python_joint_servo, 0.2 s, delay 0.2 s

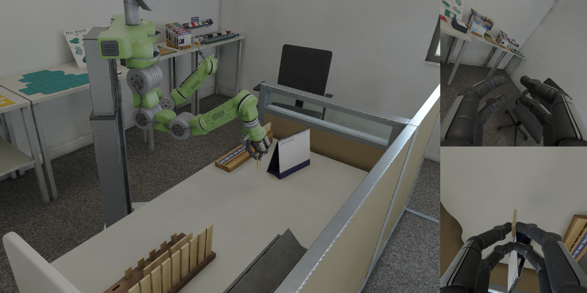R joints 31 2 72 54 71 -145 -102, 544 -411 193, 33 5 -94, -68 70 -20, 1, tips 18 -8 146, 18 9 147, -18 5 145, -18 -6 145. L joints 7 -18 54 99 72 105 -44, 422 481 332, 11 98 -15, 82 0 58, 20, tips 19 18 147, 18 -18 147, -18 -18 147, -18 18 147. Torso joints 619. Base. Camera 175 -1664 939, 14 86 -48, 99 -14 4
right.servo_j([0.535, 0.029, 1.258, 0.935, 1.234, -2.530, -1.787])
right.gripper.move(0.001)
right.move_thumb(0.018, -0.008, 0.146)
right.move_index(0.018, 0.009, 0.147)
right.move_middle(-0.018, 0.005, 0.145)
right.move_ring(-0.018, -0.006, 0.145)
left.servo_j([0.119, -0.320, 0.942, 1.736, 1.259, 1.837, -0.763])
left.gripper.move(0.020)
left.move_thumb(0.019, 0.018, 0.147)
left.move_index(0.018, -0.018, 0.147)
left.move_middle(-0.018, -0.018, 0.147)
left.move_ring(-0.018, 0.018, 0.147)
torso.move(0.619)
base.move(0.000, 0.000, 0.000)

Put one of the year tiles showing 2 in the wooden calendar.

right.servo_j([0.299, 0.075, 1.262, 0.899, 1.117, -2.471, -1.633])
right.gripper.move(0.000)
right.move_thumb(0.018, 0.004, 0.141)
right.move_index(0.018, -0.009, 0.137)
right.move_middle(-0.018, -0.010, 0.138)
right.move_ring(-0.018, 0.009, 0.138)
left.servo_j([0.120, -0.321, 0.942, 1.737, 1.260, 1.836, -0.763])
left.move_index(0.018, -0.018, 0.146)
left.move_ring(-0.018, 0.019, 0.147)
